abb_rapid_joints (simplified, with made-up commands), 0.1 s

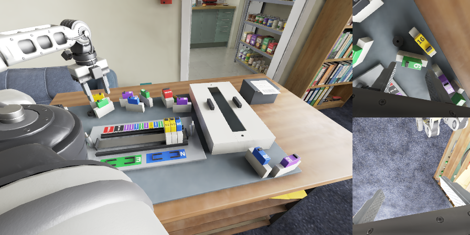R joints 10 121 17 111 -50 101 -153, 298 -358 301, 0 0 -100, 0 100 0, 110. L joints 77 113 -78 90 -85 90 80, 212 634 101, 0 0 -100, 97 22 0, 58. Torso joints 378. Base. Head 49 40. Camera 96 64 411, 51 58 -64, 75 -66 0
T_ROB_R: MoveAbsJ [9.6,121.5,16.8,111.5,-50.4,100.8,-152.6], v10, fine, tool0;
T_ROB_R: g_MoveTo 110.0;
T_ROB_L: MoveAbsJ [77.3,113.1,-78.2,89.6,-85.1,90.1,80.0], v10, fine, tool0;
T_ROB_L: g_MoveTo 57.8;
Set_torso [377.8];
Set_base [0.0,0.0,0.0];
Set_head [48.7,40.0];

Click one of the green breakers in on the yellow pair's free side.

T_ROB_L: MoveAbsJ [77.1,113.1,-79.2,89.8,-85.1,88.9,79.9], v40, fine, tool0;
Set_base [0.1,0.0,0.0];
Set_head [48.6,40.0];
